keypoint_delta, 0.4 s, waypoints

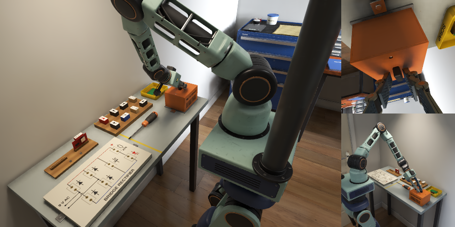R 31 541 984, 39 64 66, -85 -1 52, 34. Base. Camera 655, -2 59 81, 100 4 0

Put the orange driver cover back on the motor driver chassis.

R481472485500510489495505498 B500500500
